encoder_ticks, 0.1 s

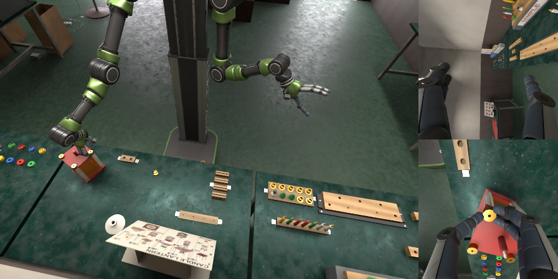R joints 19 36 39 -15 -112 -23, 554 -416 185, 1 -1 -100, 100 4 1, 16, tips 0 -16 145, 12 17 146, -12 16 146. L joints 60 -5 132 0 -85 0, 340 665 512, 49 86 -14, -8 -12 -99, 126, tips 0 75 145, 12 -74 147, -12 -74 147. Torso joints 832. Base. Camera 1081 280 1176, -58 -6 -81, -14 99 3
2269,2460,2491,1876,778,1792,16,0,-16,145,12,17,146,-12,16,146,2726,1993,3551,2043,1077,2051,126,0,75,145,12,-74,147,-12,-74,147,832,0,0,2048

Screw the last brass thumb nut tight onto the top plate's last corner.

2314,2487,2446,2105,765,2134,1,0,-8,142,12,12,145,-12,11,145,2726,1992,3552,2042,1076,2052,126,0,75,145,12,-74,147,-12,-74,147,832,0,0,2048
